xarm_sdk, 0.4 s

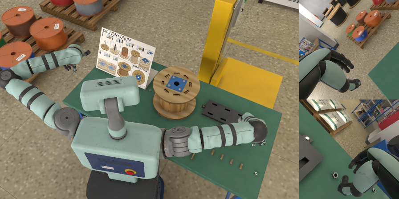R 283 -673 46, -1 0 -100, -34 -94 0, 12, tips 15 22 90, 14 57 92, 6 36 62. L 398 375 349, 0 0 -100, -41 -91 0, 27, tips 13 -20 104, 18 -59 105, 3 -59 105. Base. Camera -375 -200 1289, 56 11 -82, 17 -99 -1
right.set_servo_cartesian([282.7, -673.2, 45.5, 179.9, 0.7, -20.1])
right.set_gripper_position(124)
right.move_thumb(14.5, 22.0, 90.0)
right.move_index(14.3, 56.5, 91.7)
right.move_middle(5.5, 36.2, 62.3)
left.set_servo_cartesian([398.4, 374.8, 348.7, -179.9, -0.2, -24.1])
left.set_gripper_position(280)
left.move_thumb(12.6, -20.0, 104.0)
left.move_index(17.8, -58.9, 105.1)
left.move_middle(3.3, -59.3, 105.1)
base.move(0.0, 0.0, 0.0)

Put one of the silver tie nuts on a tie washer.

right.set_servo_cartesian([282.5, -673.6, 29.6, 179.8, 0.3, -20.0])
right.set_gripper_position(127)
right.move_thumb(14.6, 21.9, 90.0)
right.move_index(14.2, 56.9, 91.6)
right.move_middle(5.5, 36.2, 62.5)
left.set_servo_cartesian([398.0, 374.9, 348.8, -179.9, -0.2, -24.1])
left.move_thumb(12.7, -19.9, 104.0)
left.move_middle(3.4, -58.8, 105.1)
